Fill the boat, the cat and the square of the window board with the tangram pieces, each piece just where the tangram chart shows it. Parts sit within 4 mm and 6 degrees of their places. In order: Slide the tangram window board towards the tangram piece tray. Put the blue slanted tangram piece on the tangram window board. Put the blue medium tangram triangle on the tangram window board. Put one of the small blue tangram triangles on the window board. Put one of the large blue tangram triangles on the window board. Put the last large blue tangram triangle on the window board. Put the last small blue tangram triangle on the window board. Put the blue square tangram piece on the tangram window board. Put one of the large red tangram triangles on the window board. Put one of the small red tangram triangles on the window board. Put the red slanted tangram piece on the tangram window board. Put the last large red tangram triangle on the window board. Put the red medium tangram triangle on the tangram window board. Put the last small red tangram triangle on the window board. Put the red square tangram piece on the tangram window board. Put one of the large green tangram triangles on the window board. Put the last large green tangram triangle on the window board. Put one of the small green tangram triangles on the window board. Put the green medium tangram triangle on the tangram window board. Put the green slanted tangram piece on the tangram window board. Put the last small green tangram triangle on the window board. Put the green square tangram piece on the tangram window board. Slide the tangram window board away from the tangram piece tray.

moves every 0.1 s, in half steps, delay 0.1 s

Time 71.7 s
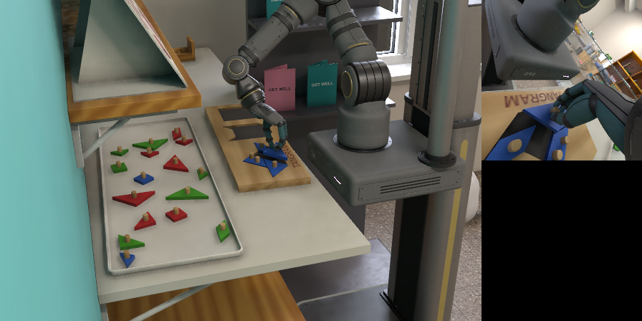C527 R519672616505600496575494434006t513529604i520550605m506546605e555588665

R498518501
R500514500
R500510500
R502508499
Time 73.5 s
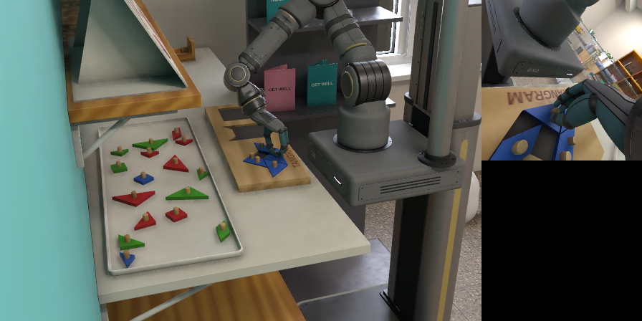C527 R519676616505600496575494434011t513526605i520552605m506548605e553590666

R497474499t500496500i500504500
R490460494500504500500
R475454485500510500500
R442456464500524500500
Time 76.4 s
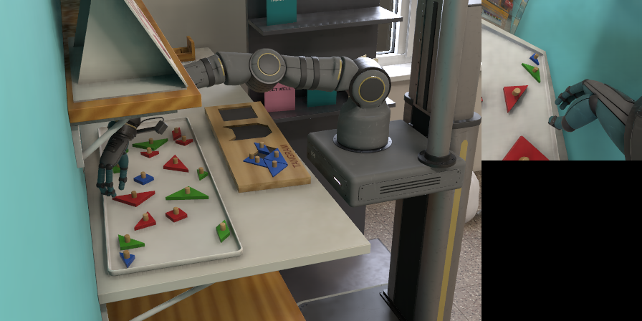C527 R428668556498600497451496413023t513522604i520557605m506557605e512619609

B501543499
B501554499
B501561499
B501564499
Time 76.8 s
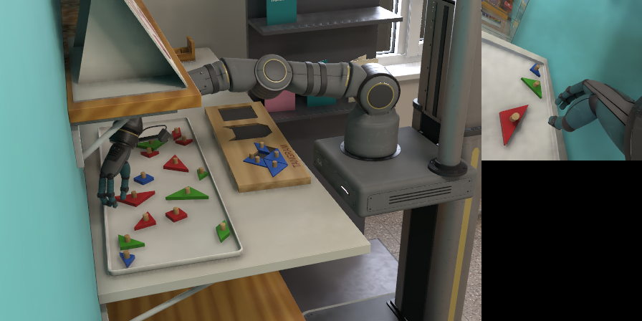C527 R432668539498600496451496413023t513522604i520557605m506557605e518620589

B501562499
B501556499
B501547499
B501534499
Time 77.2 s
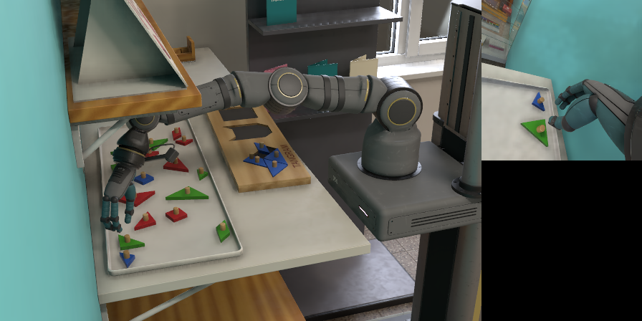C527 R438668516498600497451496413023t513522604i520557605m506557605e523620567

B500519500
hold
hold
hold
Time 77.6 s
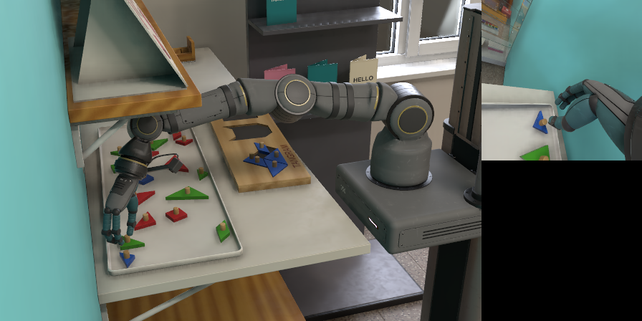C527 R440668509498600497451496413023t513522604i520557605m506557605e525620562

hold
hold
hold
R500508504
R500518504
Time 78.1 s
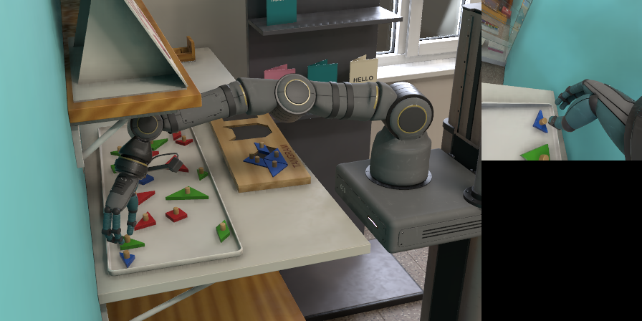C527 R440668509498600497451496413023t513522604i520557605m506557605e525620562

R499526507
R499528507
R501522506
R500514504
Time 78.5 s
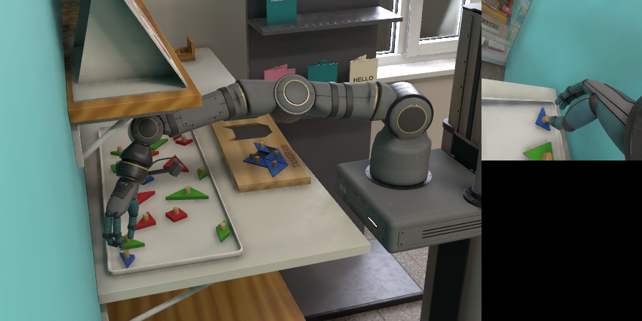C527 R440671510498600497451496413023t513522604i520557605m506557605e524620563

hold
hold
hold
hold
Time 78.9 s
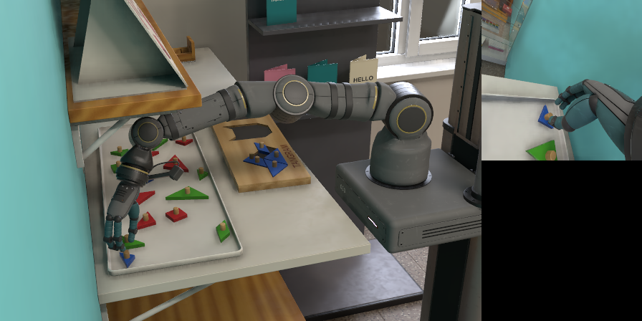C527 R440673511498600497451496413023t513522604i520557605m506557605e524621564

hold
hold
hold
R503498501
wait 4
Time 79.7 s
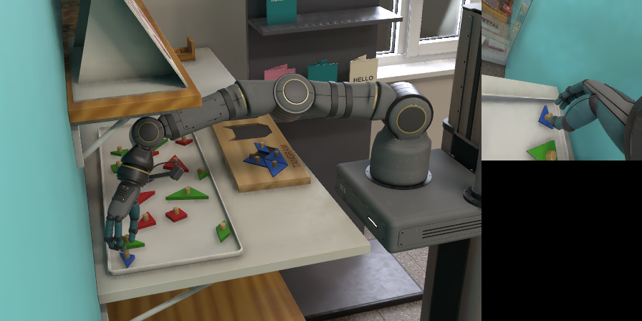C527 R440673511498600497451496413023t513522604i520557605m506557605e524620564

R497514504t500503500i500498500m500497500
R496526506502502499500t500505500i500496500m500495500
R496534506t500505500i500496500
R497532504t500505500i500496500m500495500
R501524502t500504500i500496500m500495500
